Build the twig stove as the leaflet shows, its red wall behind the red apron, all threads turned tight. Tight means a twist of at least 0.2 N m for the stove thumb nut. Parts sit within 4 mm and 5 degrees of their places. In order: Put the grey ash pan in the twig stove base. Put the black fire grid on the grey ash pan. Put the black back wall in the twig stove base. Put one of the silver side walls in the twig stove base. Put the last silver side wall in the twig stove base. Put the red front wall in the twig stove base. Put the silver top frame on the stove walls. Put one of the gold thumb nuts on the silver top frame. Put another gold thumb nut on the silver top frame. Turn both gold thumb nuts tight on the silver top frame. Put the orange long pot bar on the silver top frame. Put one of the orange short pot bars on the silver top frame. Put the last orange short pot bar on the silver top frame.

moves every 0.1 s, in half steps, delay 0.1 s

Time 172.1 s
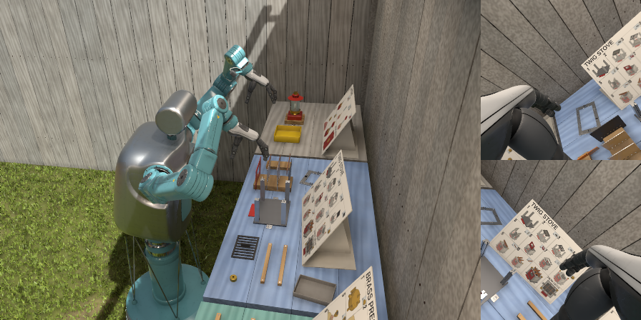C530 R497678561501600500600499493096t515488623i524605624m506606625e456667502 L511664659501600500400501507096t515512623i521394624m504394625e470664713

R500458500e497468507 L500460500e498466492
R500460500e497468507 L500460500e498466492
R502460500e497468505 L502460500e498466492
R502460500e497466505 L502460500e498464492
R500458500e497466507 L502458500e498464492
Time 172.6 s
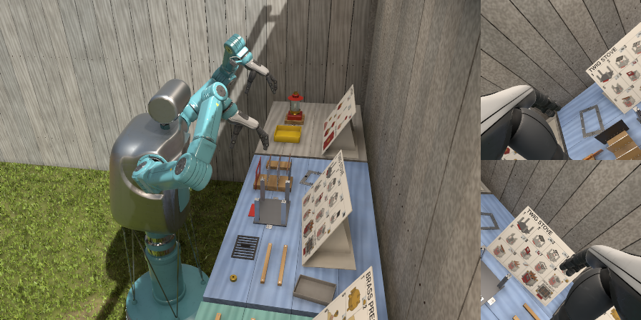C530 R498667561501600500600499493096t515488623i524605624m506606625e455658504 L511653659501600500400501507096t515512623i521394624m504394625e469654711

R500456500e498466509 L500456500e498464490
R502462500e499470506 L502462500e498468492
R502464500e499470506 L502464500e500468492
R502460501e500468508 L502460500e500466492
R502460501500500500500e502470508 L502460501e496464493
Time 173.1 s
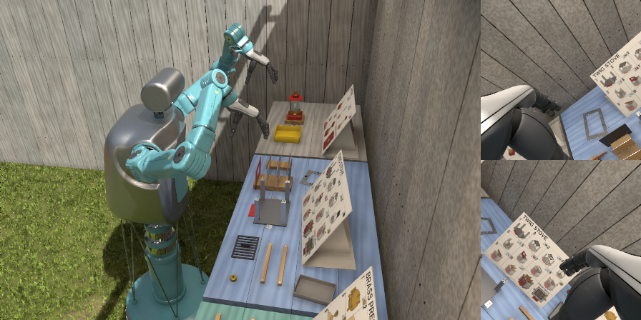C530 R498656561501600500600499493096t515488623i524605624m506606625e455650506 L512642659501600500400501507096t515512623i521394624m504394625e469645708

R502470500e504476507 L502470501e495468497
R504480499e505486505 L504482499500500502500e498476500
R504492499500500502500e508496506
Re507506504 L502498500
hold
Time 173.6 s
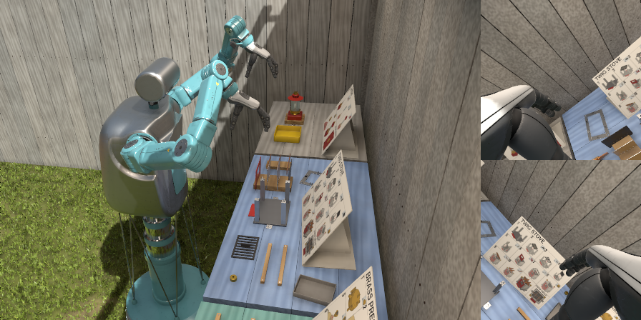C530 R498652561500600500600500493096t515488623i524605624m506606625e457647507 L512637659500600500400500507096t515512623i521394624m504394625e468640708

hold
hold
hold
B505496507
B516488520
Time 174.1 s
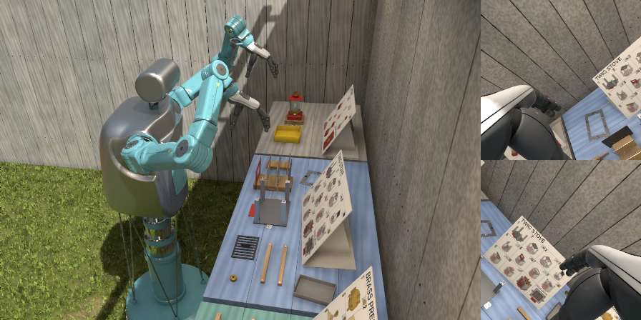C530 R499651561500600500600500494096t515488623i524605624m506606625e458647507 L512637660500600500400500506096t515512623i521394624m504394625e468640708

B529479534
B539473545
B543470550
B541471549
R497498503 B534475541
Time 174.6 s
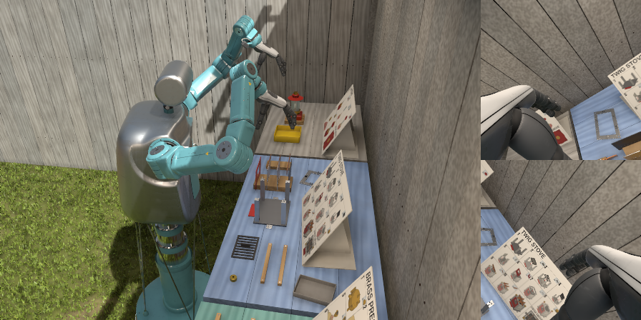C530 R527651565500600500599500510096t515488623i524605624m506606625e494647505 L524637664500600500401500490096t515512623i521394624m504394625e471640705

B524483529
B511492514
hold
hold
hold
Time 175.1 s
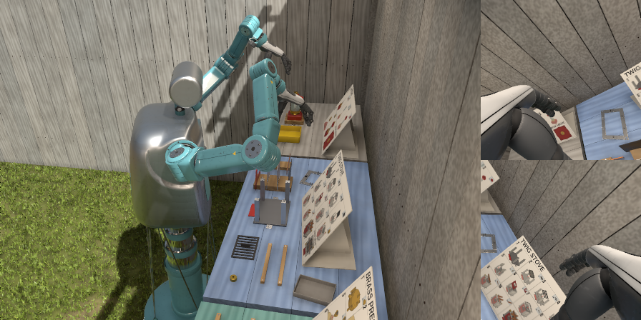C530 R534651568500600500599500515096t515488623i524605624m506606625e506647506 L526637666500600500401500484096t515512623i521394624m504394625e472640704

hold
hold
hold
hold
hold
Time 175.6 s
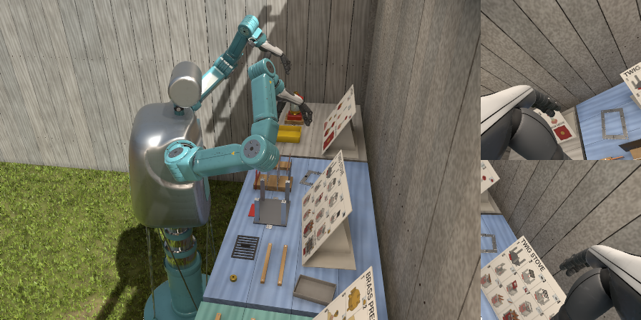C530 R535651568500600500599500515096t515488623i524605624m506606625e506647506 L526637666500600500401500485096t515512623i521394624m504394625e472640704

hold
R504520483500494500500e489510472
R506542464500486500500
R510562444500480500500
R514576435500476500500
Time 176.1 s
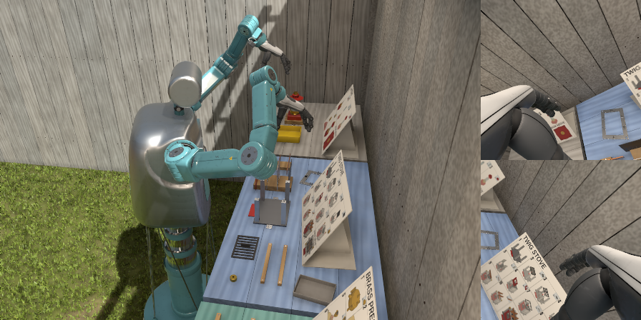C530 R536659561500600500597500524096t515488623i524605624m506606625e503654496 L526637666500600500401500485096t515512623i521394624m504394625e472640704

R515582431500474500500
R515584431500474500500
R514584429500476500500
R514584429500476502500
R514584429500474502500
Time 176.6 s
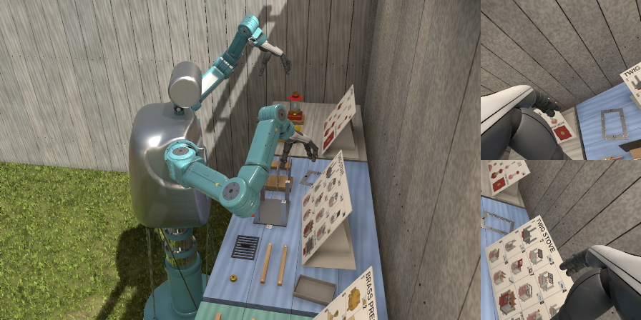C530 R540682542500600500589500546096t515488623i524605624m506606625e487670476 L526637666500600500401500485096t515512623i521394624m504394625e472640704

R514584429500474500500
R514584429500474500500
R515584431500474500500
R517584430500474500500
R516584428500474498500
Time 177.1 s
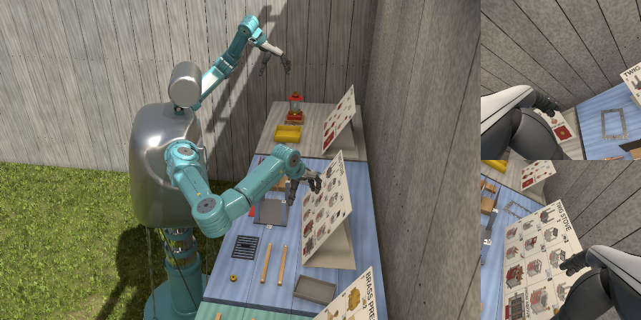C530 R544705523499600500574501567096t515488623i524605624m506606625e470674467 L526637666500600500401500485096t515512623i521394624m504394625e472640704

R514584429500474498500
R514584429500474500500
R515584431500474500500
R515586431500474498500
R514586429498474499500
